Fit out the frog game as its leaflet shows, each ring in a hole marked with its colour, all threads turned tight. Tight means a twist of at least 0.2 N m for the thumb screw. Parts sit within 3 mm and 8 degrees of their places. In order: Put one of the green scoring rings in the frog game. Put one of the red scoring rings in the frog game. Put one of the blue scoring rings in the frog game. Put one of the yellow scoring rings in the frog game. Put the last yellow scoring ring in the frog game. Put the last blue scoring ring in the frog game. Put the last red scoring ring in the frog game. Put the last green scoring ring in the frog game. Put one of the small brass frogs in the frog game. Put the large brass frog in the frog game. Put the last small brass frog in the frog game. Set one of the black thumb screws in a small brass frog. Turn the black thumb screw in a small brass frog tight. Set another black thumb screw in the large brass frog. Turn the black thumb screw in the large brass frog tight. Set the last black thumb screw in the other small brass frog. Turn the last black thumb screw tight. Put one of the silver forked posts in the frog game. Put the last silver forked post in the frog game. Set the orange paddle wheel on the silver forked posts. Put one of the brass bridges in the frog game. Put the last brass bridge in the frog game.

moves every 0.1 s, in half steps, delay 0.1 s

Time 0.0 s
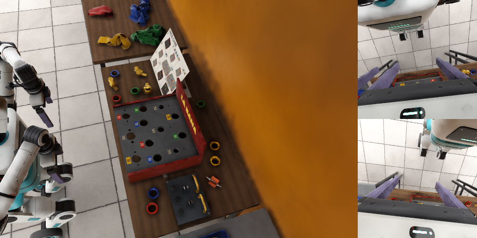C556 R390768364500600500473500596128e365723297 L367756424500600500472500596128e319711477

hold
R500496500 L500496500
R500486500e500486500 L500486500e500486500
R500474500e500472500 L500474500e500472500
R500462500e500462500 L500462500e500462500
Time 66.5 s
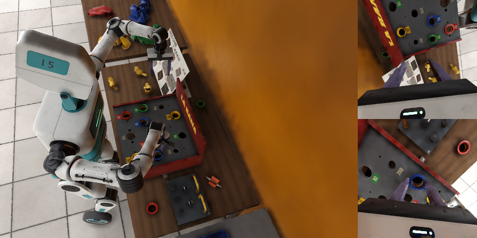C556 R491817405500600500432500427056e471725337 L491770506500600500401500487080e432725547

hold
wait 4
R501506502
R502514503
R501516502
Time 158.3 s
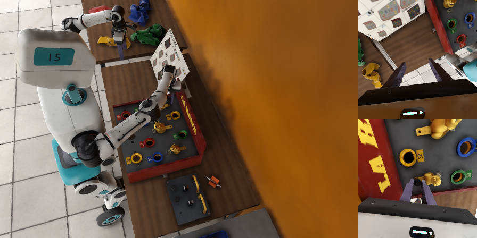C556 R505816494500600501400500501035e482739422 L436770545500600500494500400080e368733554

R500500500500478500500
R500502500500436500500
R499502498500410500500
R500500500500402500500
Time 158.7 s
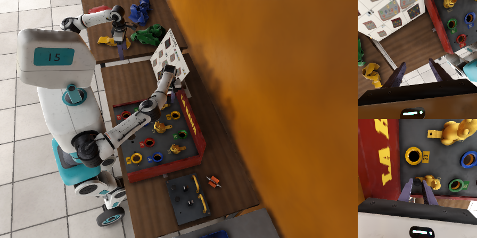C556 R504816494500600501408500461032e483740422 L436770545500600500494500400080e368733554

R500500500500400500500
R500500500500400500500
R500500500499400498500
R500500500500400497500
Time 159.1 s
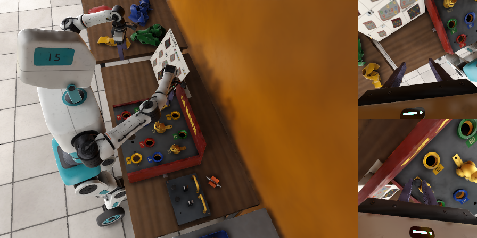C556 R505816494500600501451500413032e483741422 L436770545500600500494500400080e368733554

R500500500502400499500
R502500499500402500500
R500500500500402500500
R498500501500400500500
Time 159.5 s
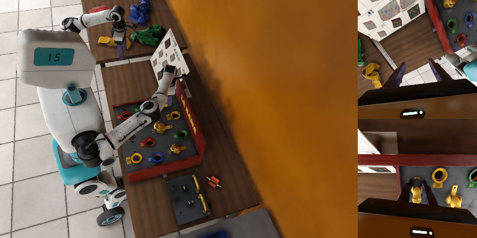C556 R505816494500600501525501403032e483741421 L436770545500600500494500400080e368733554

R500500500499400498500
R500500500500400497500
R500500500502400499500
R500500500500402500500
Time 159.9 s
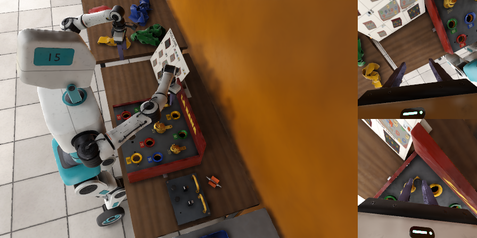C556 R504816494500600501585500448032e483742421 L436770545500600500494500400080e368733554

R500502500500402500500
R500502500500400500500
R500500500499400498500
R500500500499402498500
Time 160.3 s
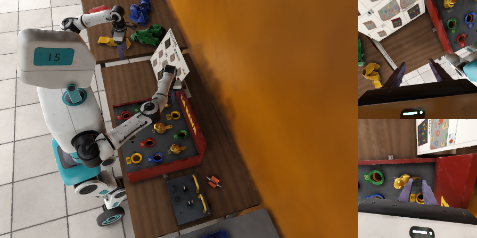C556 R505816494500600501598500521032e483743421 L436770545500600500494500400080e368733554

R500500500500402500500
R500500500500400500500
R502500499500422500500
R500500500500464500500
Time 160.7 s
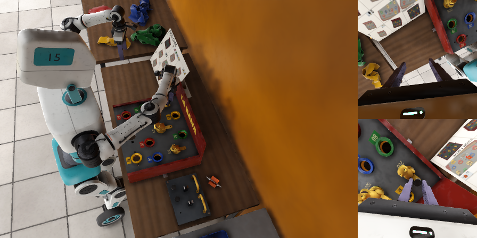C556 R504816494500600501554499584032e483743421 L436770545500600500494500400080e368733554

hold
hold
R500498500500500500468
hold
hold
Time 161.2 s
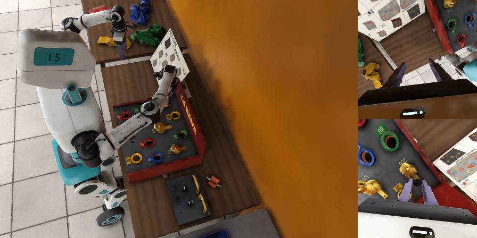C556 R504816494500600501551499586032e483743421 L436770545500600500494500400080e368733554

hold
hold
hold
R500500500500524500500
